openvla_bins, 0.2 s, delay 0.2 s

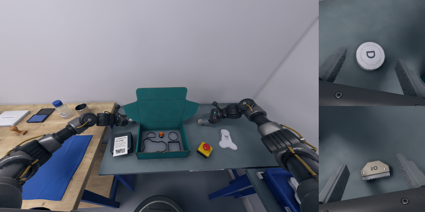R 324 95 799, -62 30 73, 46 -61 64, 78. L -226 97 801, 47 9 88, 77 44 -46, 81. Base. Camera 1524, 0 -72 -69

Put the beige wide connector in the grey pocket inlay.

128 131 130 128 127 127 181 128 128 128 128 128 128 187 128 128 128
